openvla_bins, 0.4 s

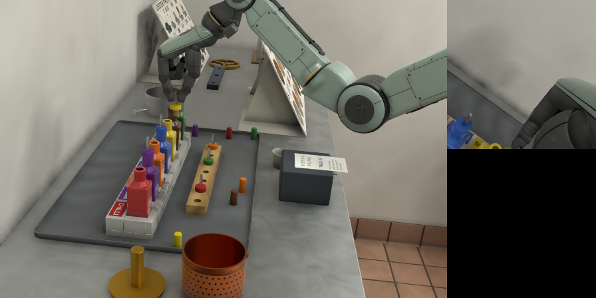R -107 -123 1274, -11 91 40, -99 -14 6, 0, tips 20 44 148, 22 65 150, 8 52 80, -14 50 71. Base. Camera 594, 6 -91 -40

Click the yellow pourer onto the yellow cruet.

117 133 124 128 128 128 0 128 128 128 128 128 128 128 129 127 128 129 127 128 128 128
